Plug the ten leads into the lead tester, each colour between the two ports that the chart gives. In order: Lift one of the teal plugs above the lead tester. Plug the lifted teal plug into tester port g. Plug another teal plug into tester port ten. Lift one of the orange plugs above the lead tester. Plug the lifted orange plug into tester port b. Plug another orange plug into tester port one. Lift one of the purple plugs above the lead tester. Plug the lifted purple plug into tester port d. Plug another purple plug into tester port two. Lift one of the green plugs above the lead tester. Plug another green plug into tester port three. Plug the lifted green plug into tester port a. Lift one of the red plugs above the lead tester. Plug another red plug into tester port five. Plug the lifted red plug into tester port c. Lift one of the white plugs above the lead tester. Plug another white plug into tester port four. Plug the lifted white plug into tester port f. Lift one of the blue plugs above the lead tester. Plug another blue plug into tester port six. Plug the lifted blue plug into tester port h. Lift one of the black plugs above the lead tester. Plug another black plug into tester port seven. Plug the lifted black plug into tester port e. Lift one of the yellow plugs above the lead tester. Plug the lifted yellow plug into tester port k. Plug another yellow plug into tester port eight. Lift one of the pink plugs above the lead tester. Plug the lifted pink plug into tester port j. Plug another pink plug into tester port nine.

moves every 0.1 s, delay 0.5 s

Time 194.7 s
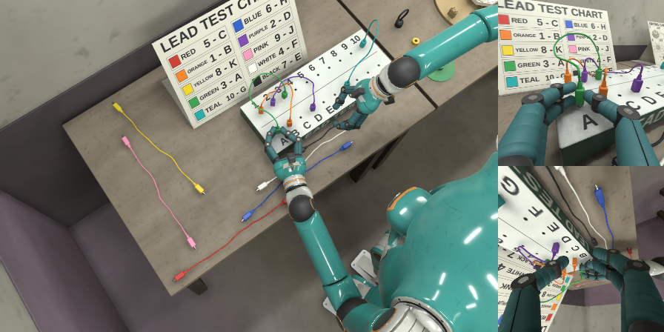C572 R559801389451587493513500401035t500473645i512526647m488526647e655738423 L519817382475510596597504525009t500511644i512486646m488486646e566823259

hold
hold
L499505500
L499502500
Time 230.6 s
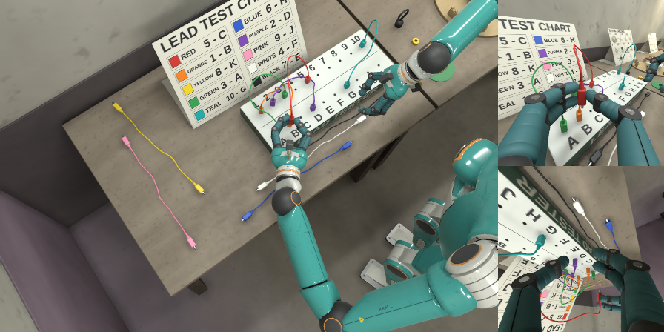C572 R577801399450587496507500400035t500473646i512526647m488526647e663748450 L526795380508519598600500492009t500515645i512489646m488489646e551790255

L512504503502490501500
L512502503502491501500e515519500
L511502504502492501500e527535507
L509503504501491502500e537544512
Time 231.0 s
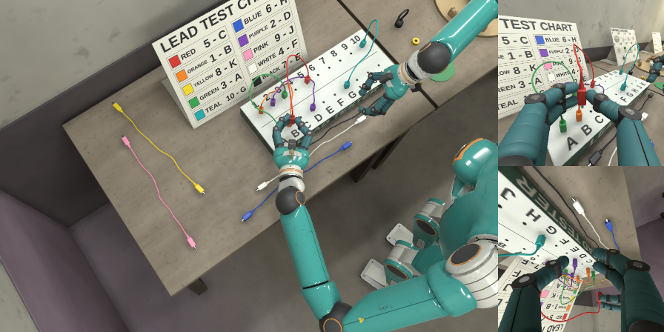C572 R577801399450587496507500400035t500473646i512526647m488526647e663748450 L526796381505519598600500495009t500515645i512489646m488489646e551790254

L510506504501487502500e552553519
L512506504502484502500
L513507505502483502500t500491496i500508497m500507497
L513508506502482502500t500489495i500509496m500509496
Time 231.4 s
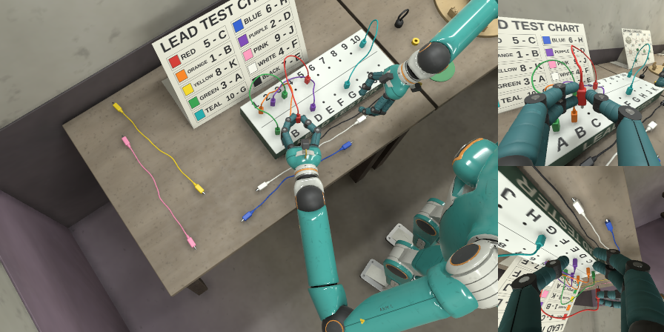C572 R577801399450587496507500400035t500473646i512526647m488526647e663748450 L531798382491517598600502509009t500515645i512489646m488489646e553791252

L510511508502482502500t500488495i500510496m500510496
L507515510502483503500t500487495i500511496
L504519511501484503500t500489496i500509497m500508497
L502520512501485502500t500491496i500508497m500507497
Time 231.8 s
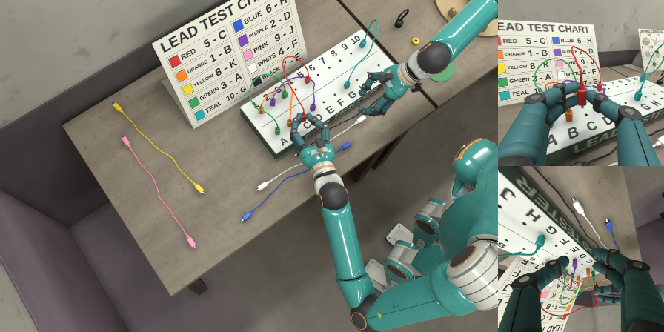C572 R577801399450587496507500400035t500473646i512526647m488526647e663748450 L536800384470514594595504529009t500515645i512489646m488489646e573811260

L498519514501490501500t500492496i500507497e531497528
L496516514500495501500t500490496i500508497m500508497e507498516
L494511511t500492496i500507497m500506497e497499509
L495507507t500492497e495500505
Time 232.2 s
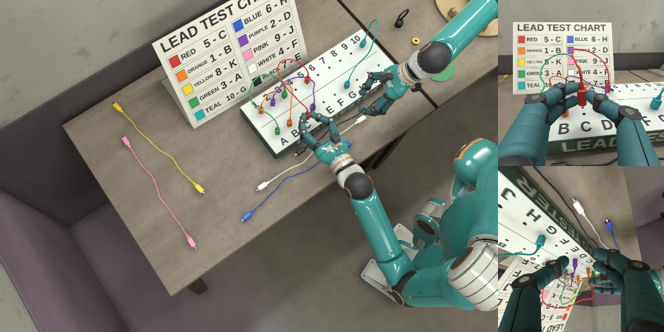C572 R577801399450587496507500400035t500473646i512526647m488526647e663748450 L539805388447510584585506553008t500514644i512489646m488490646e603823276

Le496500501
Lm500506498
L500500500
hold
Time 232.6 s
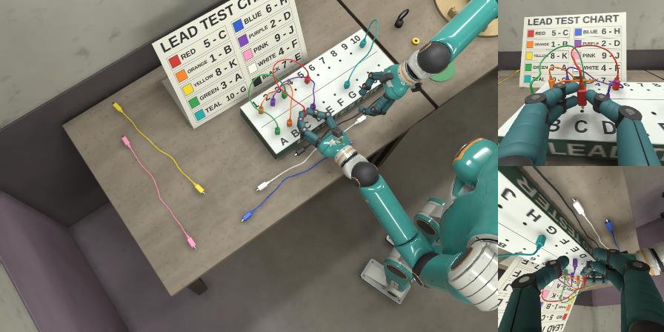C572 R577801399450587496507500400035t500473646i512526647m488526647e663748450 L538812393437508577577507563008t500514644i512489646m488490646e618823289

hold
L499501499
L499502498
L499504498
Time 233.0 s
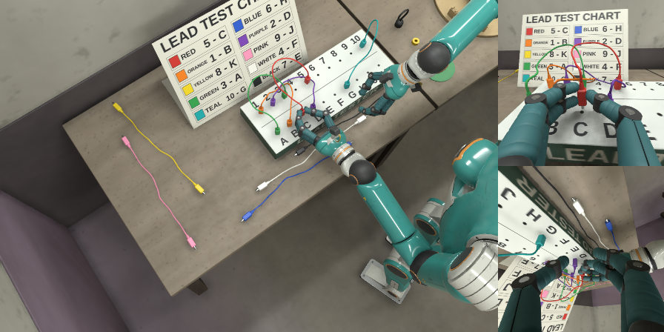C572 R577801399450587496507500400035t500473646i512526647m488526647e663748450 L536814395436508577577507563009t500515644i512489646m488490646e616823290

L499505500
hold
L500501500
hold
hold
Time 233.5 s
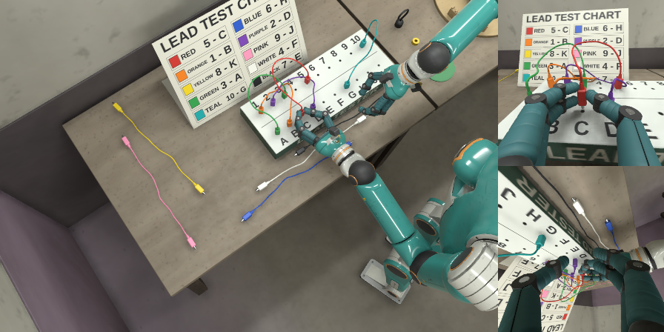C572 R577801399450587496507500400035t500473646i512526647m488526647e663748450 L536814394436509577577507563009t500515645i512489646m488490646e616823289

L500501500
L501503500
L501504500
L500504500
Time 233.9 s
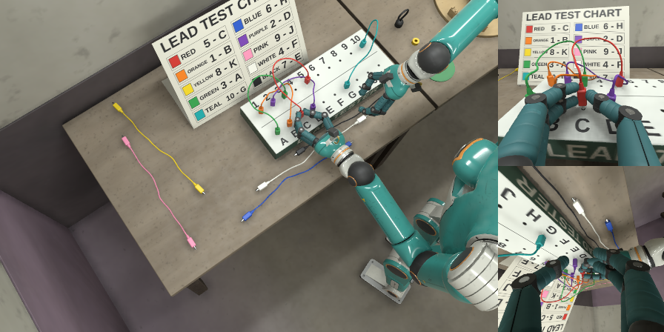C572 R577801399450587496507500400035t500473646i512526647m488526647e663748450 L536816394436509577577507563008t500515644i512489646m488490646e616823289

L500505501t500489496i500508497m500508497
L500505501t500488495i500510496m500509496
L499506501t500487494i500511495m500511495
L499507500
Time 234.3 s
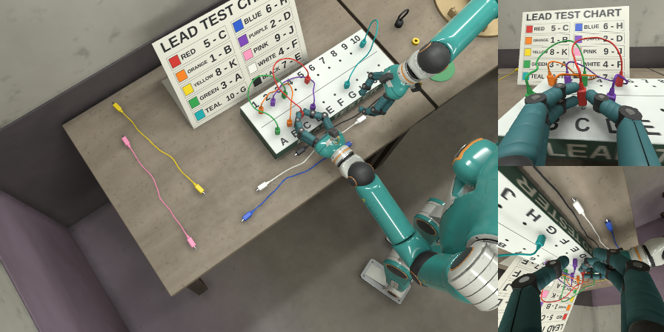C572 R577801399450587496507500400035t500473646i512526647m488526647e663748450 L536816394436508577577507563008t500515644i512489646m488490646e616823289

L500508500m500510496
L500509500
L500509500
L500509500
